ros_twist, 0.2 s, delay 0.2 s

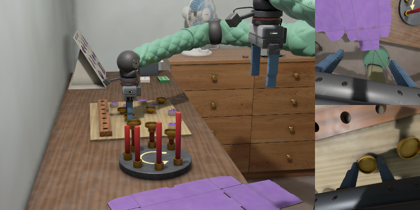R 824 -350 34, 0 0 -100, 7 -100 0, 44. L 517 292 324, 0 0 -100, 0 -100 0, 110. Base. Camera 843 1270 548, -8 -96 -28, -100 8 0

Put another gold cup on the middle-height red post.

right_twist: {linear: {x: 0.003, y: 0.075, z: 0.087}, angular: {x: 0.00, y: 0.00, z: 0.00}}
right_gripper: {position: 0.034}
left_twist: {linear: {x: -0.002, y: -0.002, z: 0.001}, angular: {x: 0.00, y: 0.00, z: 0.00}}
left_gripper: {position: 0.110}
cmd_vel: {linear: {x: 0.000, y: 0.000}, angular: {z: 0.00}}
